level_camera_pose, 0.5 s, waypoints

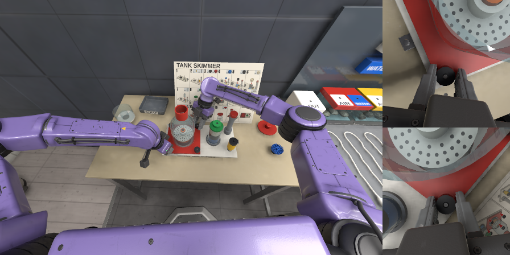R 33 568 428, -21 95 -22, -72 0 70, 30. L -109 566 293, 18 95 26, 83 0 -56, 30. Base. Head -3 54. Camera 1387, 0 81 59, 100 0 0
R508642357479595478428500570030 L473642323518595526583500444030 B500500500 E500500

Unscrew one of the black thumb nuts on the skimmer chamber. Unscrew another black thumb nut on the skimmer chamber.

R507642358474595483444500583030 L474641322523595521568500427030
